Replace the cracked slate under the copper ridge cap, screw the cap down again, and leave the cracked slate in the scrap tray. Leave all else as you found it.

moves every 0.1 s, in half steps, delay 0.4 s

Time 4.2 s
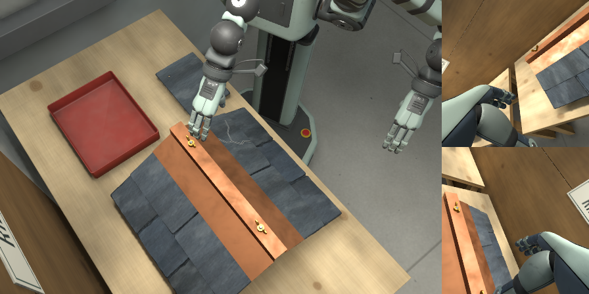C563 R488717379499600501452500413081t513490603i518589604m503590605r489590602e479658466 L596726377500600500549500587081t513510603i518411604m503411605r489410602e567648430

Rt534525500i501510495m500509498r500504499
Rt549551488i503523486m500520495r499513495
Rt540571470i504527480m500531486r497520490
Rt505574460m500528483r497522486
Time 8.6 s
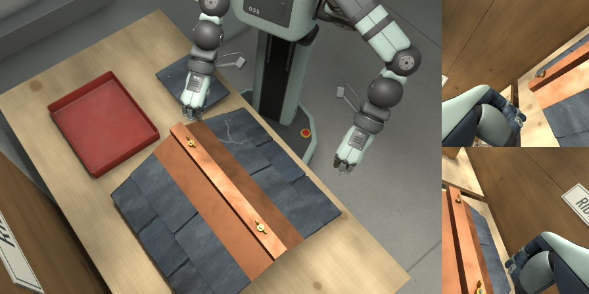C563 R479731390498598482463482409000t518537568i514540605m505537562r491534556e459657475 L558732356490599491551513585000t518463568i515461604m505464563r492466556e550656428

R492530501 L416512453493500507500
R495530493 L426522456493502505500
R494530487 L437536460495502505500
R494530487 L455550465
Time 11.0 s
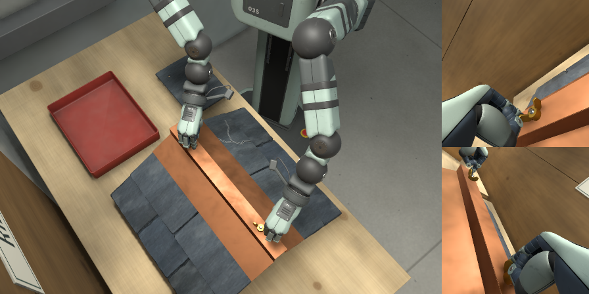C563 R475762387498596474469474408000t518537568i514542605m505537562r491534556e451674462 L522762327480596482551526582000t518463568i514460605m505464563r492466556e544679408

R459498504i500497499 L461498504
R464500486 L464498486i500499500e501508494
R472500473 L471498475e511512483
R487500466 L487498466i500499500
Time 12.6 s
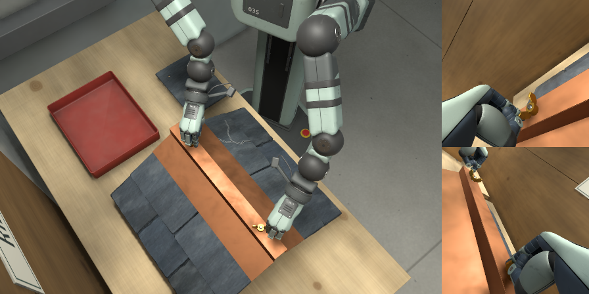C563 R476762389498596474469474408000t518537568i514544606m505537562r491534556e452673462 L523762329480596482551526582000t518463568i514458605m505464563r492466556e546676408

R464500482 L464498486
R476500470 L474498474
R489500466i500501500 L487498464i499497501
R509500467i500501500 L506498462
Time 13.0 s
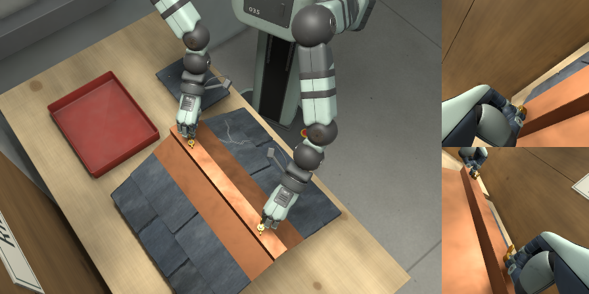C563 R472761395498596474470474408000t518537568i514540605m505537562r491534556e446673467 L519762334481596482550526582000t518463568i514459605m505464563r492466556e542675412

R525500471 L521498467
R535498485i499502501 L535500481i499495501
R540498500i499503501 L541500496
R538498518 L540498514
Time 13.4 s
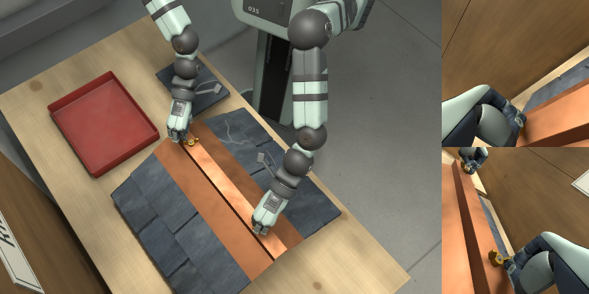C563 R467761390498596474469475408000t517537568i515537603m505537562r491534556e445675467 L514761329481596482551526582000t518463568i515462604m505464563r492466556e542678410

R530496531i499503501 L532498527i499497500
R516496541i499503501 L517496537
R500498542 L502496541
R482498536i500498499 L484498538
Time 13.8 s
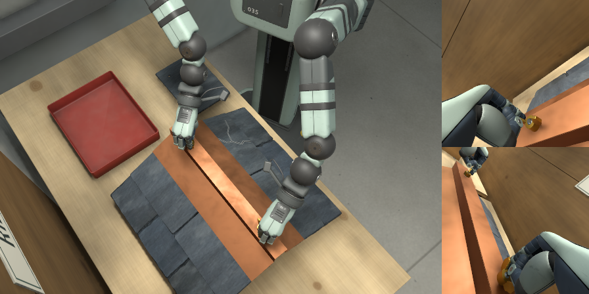C563 R472762386498597474469475408000t517537568i515539604m505537562r491534556e450675463 L519762325481596482551526582000t518463568i514458605m505464563r492466556e546679407

R470498526i500498499e464506521 L471498528
R460500510e462512521 L464498513
R458502494i500498499 L460498496
R467500479i500498499 L464498482
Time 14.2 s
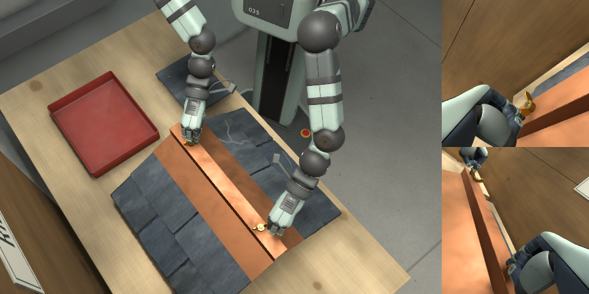C563 R476761392498596474469474408000t518537568i514545606m505537562r491534556e451673464 L523761331480596481550526582000t518463568i514457605m505464563r492466556e546675410

R479500468 L476498470
R496500463i500500501 L493498465
R513500466i499502502 L510498463i499494501
R528498478 L527498472i499494501
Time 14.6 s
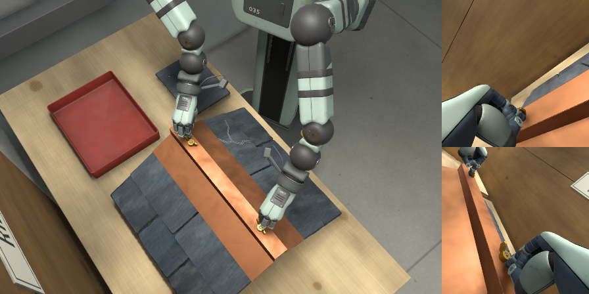C563 R469761394498596474470475408000t518537568i514540604m505537562r491534556e444674468 L517761334481596482551526582000t518463568i514460604m505464563r492466556e542675412

R538498492i499503501 L537498485i499493501
R539498508 L540498502i499493501e509502491
R535498522 L538498516i499493501
R525498534i500501500 L528498529
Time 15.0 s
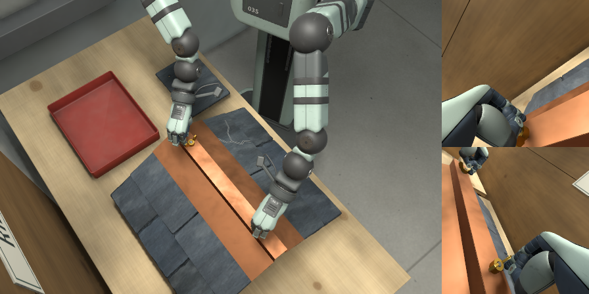C563 R467761387498597474469475408000t518537568i515537604m505537562r491534556e446676465 L514761327481596482551526582000t518463568i515461604m505464563r492466556e543679409

R512498540i500499500 L516498539i499497500
R494498540 L498498540
R476498535 L482498536
R464498521i500497499 L470498524
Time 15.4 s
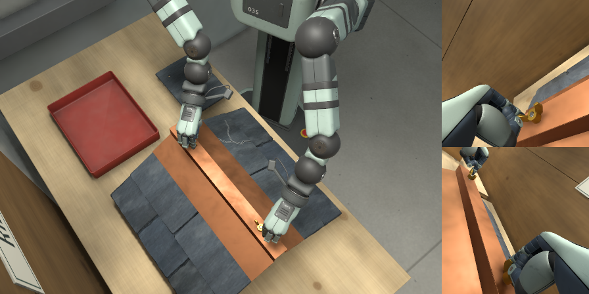C563 R474761387498596474469474408000t518537568i514542605m505537562r491534556e450675462 L521761326481596482551526582000t518463568i514456606m505464563r492466556e546678408

R461498506i500497499 L462498510i500499500
R463500488 L458498494i500500499
R472500473 L463498480
R485500465 L479498468
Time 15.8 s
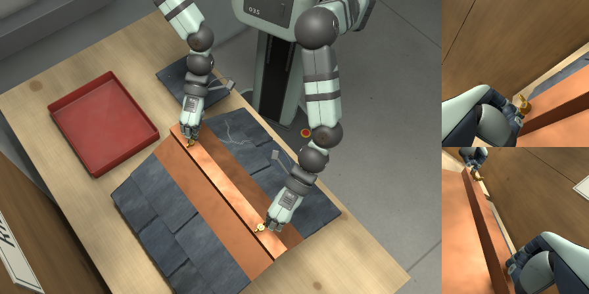C563 R474761394498596474470474408000t518537568i514542605m505537562r491534556e448673465 L522761333480596481550526582000t518463568i514455606m505464563r492466556e544674411

R500500464i499503501e503518482 L496498463i499495501
R517498468i499504501e511514479 L513498466
R530498478 L526498474i499494501
R539498496 L538498488i499493501
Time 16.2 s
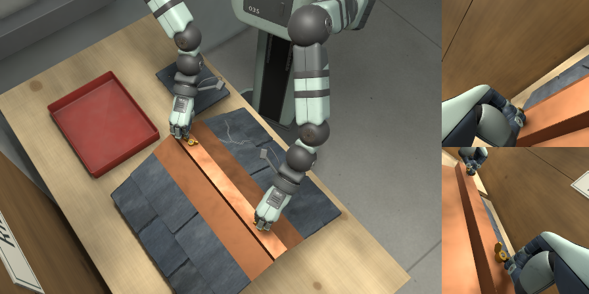C563 R468761392498596474470475408000t518537568i515537603m505537562r491534556e444674468 L515761332481596482551526582000t518463568i515461604m505464563r492466556e541676412

R541498512 L542498502i499493501
R532498527i500501501 L537498520i499495501
R521498538 L527498533i499496500
R500496540i500498499 L506496537i500501500
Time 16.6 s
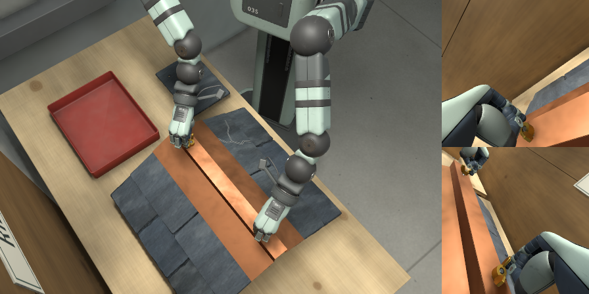C563 R469761386498597474469475408000t518537568i515539604m505537562r491534556e447676464 L515761325481596482551526582000t518463568i515460604m505464563r492466556e544679408

R484498536i500498499 L490498539i500502499
R472500524i500499500 L477498531
R464500513 L469498519
R466498497 L465498503i500502500
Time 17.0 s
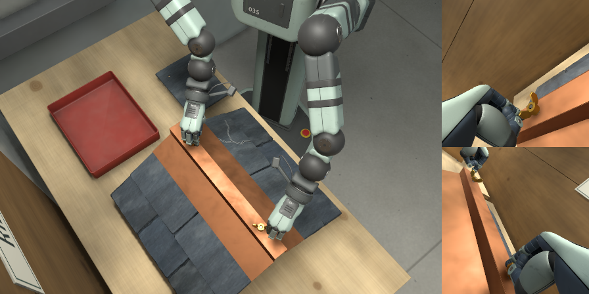C563 R476761390498596474469474408000t518537568i514542605m505537562r491534556e450674463 L523761328480596482551526582000t518463568i514457605m505464563r492466556e546676408

R472498486 L469498491
R489496492 L488496498
R505488505502500500500 L507488505502500498500i500499500
R513472508514500500500 L511470506510498489500
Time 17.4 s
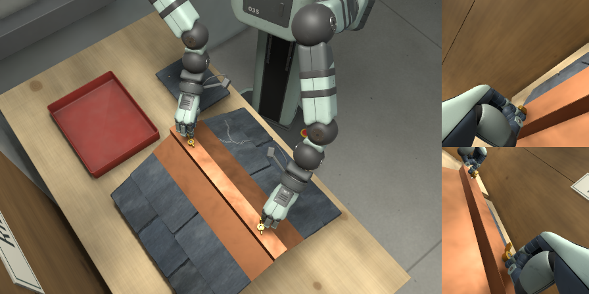C563 R471761395498596474469474408000t518537568i514541605m505537562r491534556e445673467 L519761334481596482551526582000t518463568i514460604m505464563r492466556e543674412

R514458500527500498500 L509456497517498480500
R517454480533502497500 L505454481524498477500
R520460465535502499500 L501460468524498475500
R516476472522500499500 L502478476515500484500
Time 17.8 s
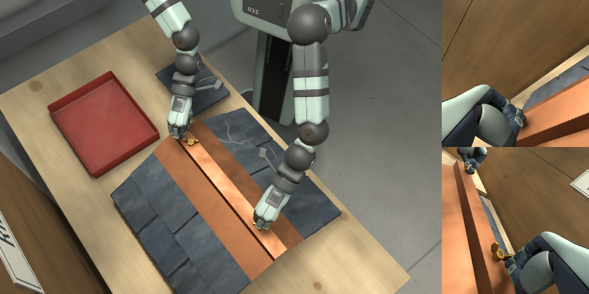C563 R467760393498597475469475408000t518537568i514541605m505537562r491534556e444673469 L516760333481597483551525582000t518463568i515461604m505464563r492466556e542674413

hold
L501496504
L499492508500500500500
L499496506
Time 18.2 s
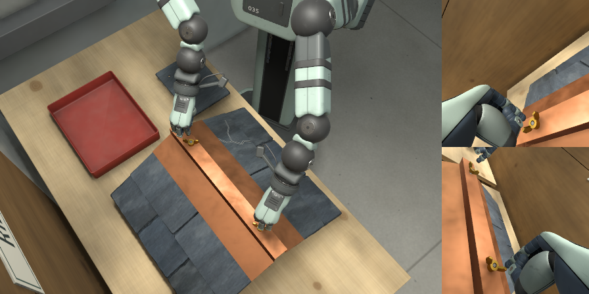C563 R471751390500600497468497405000t518537568i514541605m505537562r491534556e452667467 L517751330498600498552503585000t518463568i515460604m505464563r492466556e543673413

hold
hold
hold
L501498504
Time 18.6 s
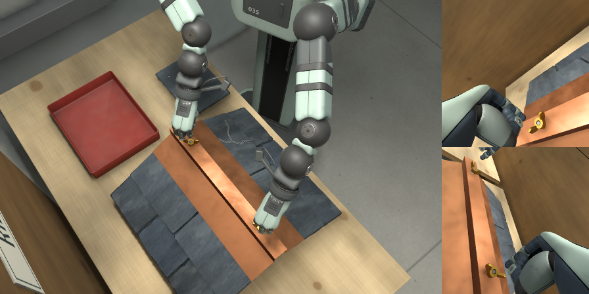C563 R472750389500600500468500405000t518537568i514541605m505537562r491534556e453667467 L517750329500600500552500585000t518463568i515460604m505464563r492466556e544673412

hold
hold
hold
hold
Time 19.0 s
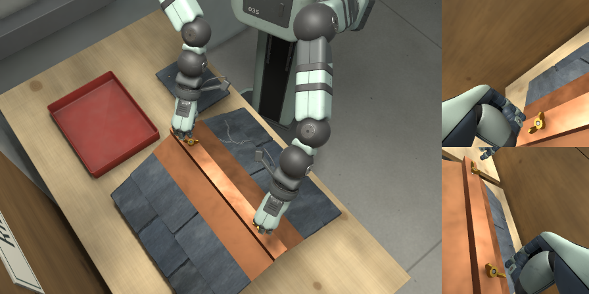C563 R472750389500600500468500405000t518537568i514541605m505537562r491534556e453667467 L517750329500600500552500585000t518463568i515460604m505464563r492466556e544673412

Rt500500502i500502501m500500501
Rt499498514i499514503m500500509r500499504
Rt497484532i500528504m499508527r500501521 L501498504
Rt496464534i501542500m498532539r498523542
Rt496456521i503534498m499550532r498546542
Ri504524496m500538516r497554523
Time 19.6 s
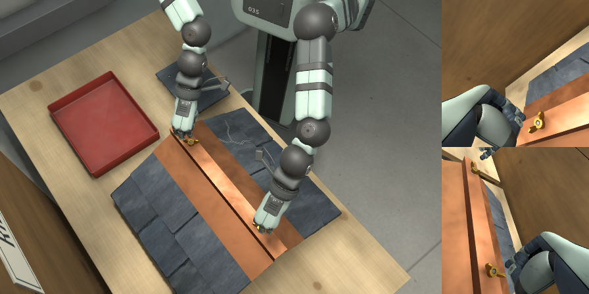C563 R472750389500600500468500405000t518537568i514541605m505537562r491534556e453667467 L517750329500600500552500585000t518463568i515460604m505464563r492466556e544673412

Rt499483498m500522502r500531506
Rt500493498m500511499r500516498
Ri500502499r501507498
hold
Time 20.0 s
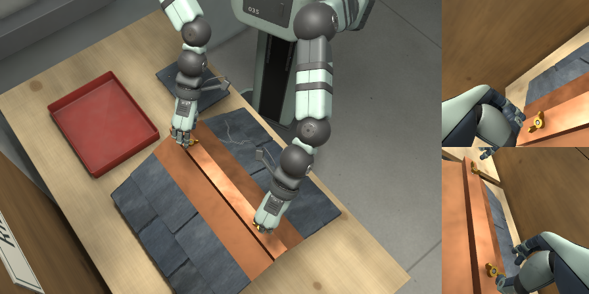C563 R472750389500600500468500405052t513507605i515578607m503564603r490552598e453667467 L518750329500600500552500585000t518463568i515460604m505464563r492466556e544673412

Rm500501500
Rr500501500 Lt500500501i500498501
Lt499502515i499486504m500499510r500501504
Lt497516532i500468504m499490527r499499520
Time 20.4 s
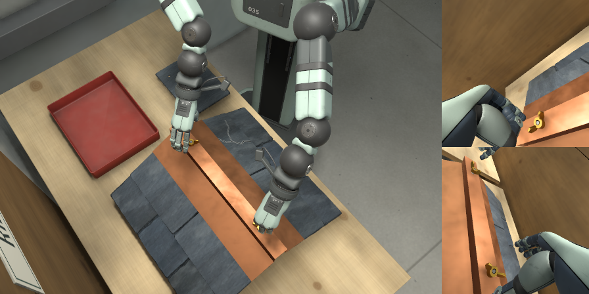C563 R472750389500600500468500405081t512490603i518588605m503589605r489587603e453667467 L518750329500600500552500585000t518463568i515460604m505464563r492466556e544673412

Lt496536534i502460500m498466539r498477542
Lt496544521i503470498m499450531r497454542
Lt498532506i503480496m499457515r499446524
Lt499517498i502489497m500480502
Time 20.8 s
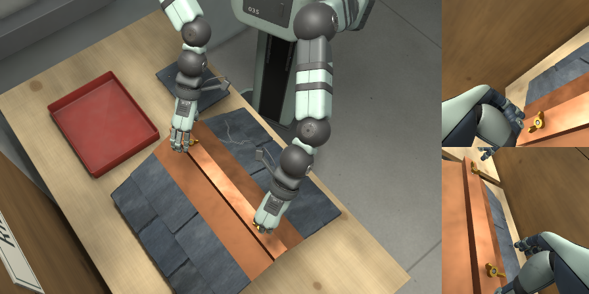C563 R472750389500600500468500405081t512489603i517585605m503590605r490590602e453667467 L518750329500600500552500585000t517463576i514451607m505464569r492467558e544673412

Lt500507498m500491499
Lr500494498
Lm500497500
hold
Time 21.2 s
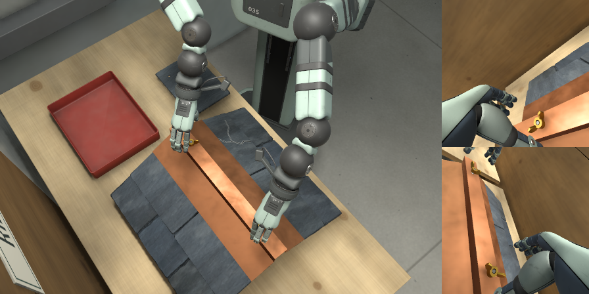C563 R472750389500600500468500405081t512489603i517585605m503590605r490590602e453667467 L518750329500600500552500585077t513506605i517416606m503415606r489420604e544673412

R500502502500494500500t500508501i500499500m500496500r500496500 L499502504500496500500t500492501i500503501m500505500r500503500
R500506502500484500500t500512501i500495500m500493500r500493500 L497510504498490500500t500488501i500507501m500508500r500507500
R500510502500476500500t500513501i500493500m500490500r500490500 L497516504498486500500t500487501i500510501m500511500r500510500
R499510504500474500500t500512500i500494499m500490500r500489500 L495516503500486500500t499488500i500510500m500511500r500511500
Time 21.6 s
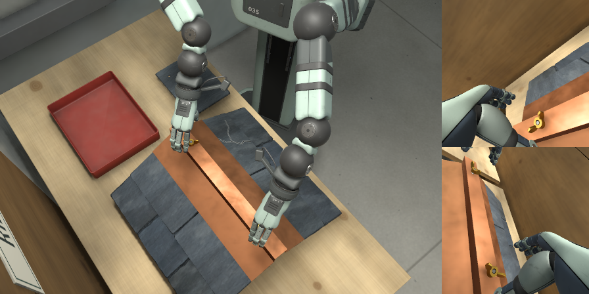C563 R472750389500600500468500405081t512489603i517585605m503590605r490590602e453667467 L518750329500600500552500585081t513510603i518411604m503410605r490410602e544673412

R501510504500472500500t500511500m500489500r500489500 L496516501500484500500t499489500i500510500m500511500r500511500
R502510502500472500500t500512500i500496499m500489500r500489500e471520504 L500516502498484500500t500489500i500510500m500511500r500511500
R502510502500474500500t500507500i500493499m500489500r500489500 L499514504498488500500t500494500i500511500m500511500r500511500
R502510502498474500500t500505500i500490500m500495500r500495500 L500514502500494500500t500495500i500505500m500505500r500505500e488518496
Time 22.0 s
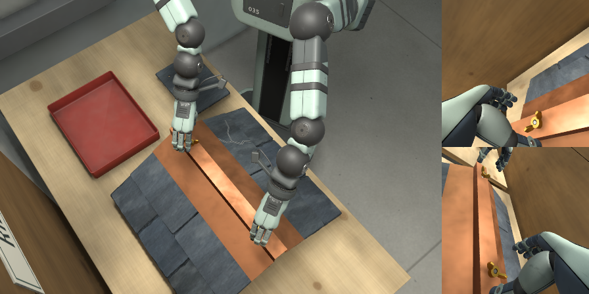C563 R472752389500600500481500402066t513502604i517578607m504581605r490581602e451668468 L517753329500600500546500589066t513498605i517420605m503420605r490418602e542674413

R500512500498476500500i500496500m500495500r500495500 L500514502i500505500m500504500r500505500
R502514500500478500500i500495500m500496500 L500512502t500499500i500501500m500501500
R502514502500484500500t500501500i500499500m500499500 L502510502t501495499i500504499m500502499
R502516502t500506499i500496499m500498499 L502510502t500501500i500501500m501500500
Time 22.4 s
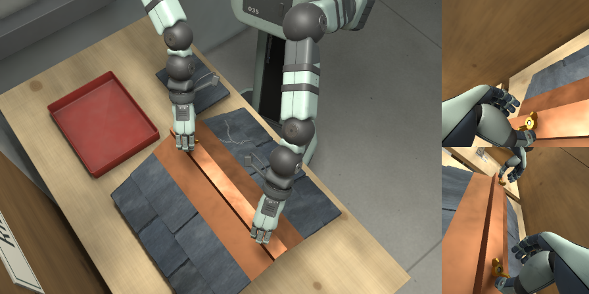C563 R472755389500600500502500400044t513513604i517570605m504568605r490568602e445671469 L516757329500600499536500593041t513487604i517433605m503434605r490432602e539675414

R502520502t500501500i501498500m500499500 L502510502t500497500i500503500m500501500
R502520502t500503500i500498500m500498500 L502512502t500502500i500500501
R500514502500500500500t500497500i500500501m500500501 L502508502t500501500
R500506502
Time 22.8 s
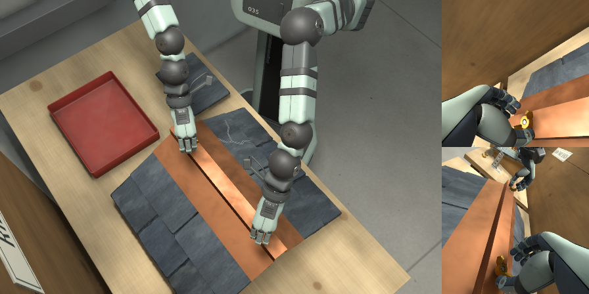C563 R472758389500600500516500401038t513515604i517565605m504565605r490564602e442674469 L516760329500600500536500593035t513484604i517436605m503436605r490435602e538678413

hold
hold
Rm500500499 Li500500499
hold
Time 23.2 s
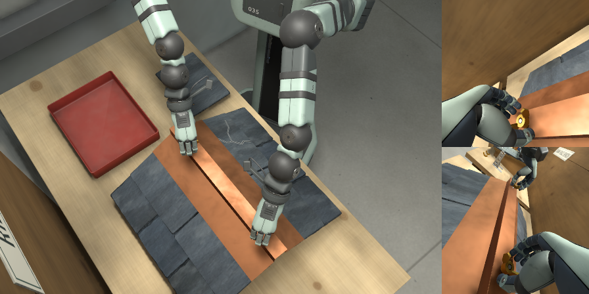C563 R472762389500600500516500401035t513517604i517564606m504563606r490564602e442676468 L516762329500600500536500593036t513485604i517436606m503436605r490435602e538679413

R501498504
L499498504
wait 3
R502498502t500503500i500494499m500497500r500497500 Lt500497500i500503500m500503500r500503500
Rt500504500i500493499m500496500r500495500 Lt500495500i500504500m500504500r500505500
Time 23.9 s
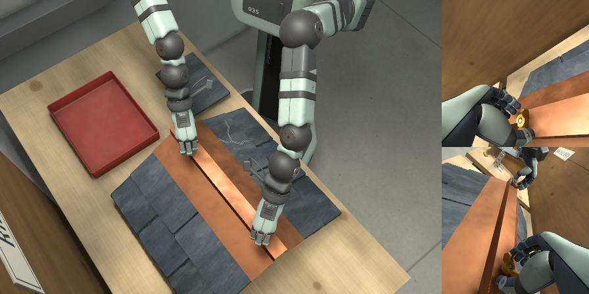C563 R472762389500600500516500401037t513515604i517564606m504564605r490564602e442676468 L516762329500600500536500593036t513485604i517436605m503436605r490435602e538679413

Rt500504500i500494499m500496500r500495500 L502498502i500504500m500504500
Rt500503500i500495500m500496500r500495500 Lt500496500i500504500m500504500r500505500
Rt500503500m500496500r500495500 Lt500497500i500504500m500504500r500504500
Rt500503500i500496500m500496500r500495500 Lt500497500i500504500m500504500r500504500
Rt500503500i500496500m500496500r500495500 Lt500496500i500504500m500504500r500504500
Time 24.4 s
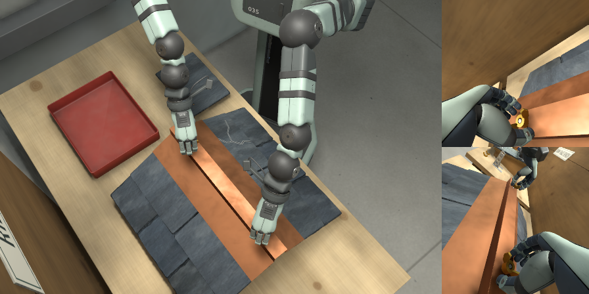C563 R472762389500600500516500401031t513517604i517559605m504562605r490562602e442676468 L516762329500600500536500593031t513483604i517439605m503439605r490438602e537679413

Rt500504500i500496500m500496500r500495500 Lt500496500i500504500m500504500r500504500
Ri500496500m500496500r500495500 Lt500496500i500504500m500504500r500504500
Rt500504500i500495500m500496500r500495500 Lt500501500i500504500m500504500r500504500
Rt500504500i501500500m500496500r500495500 Li500504500m500505500r500504500
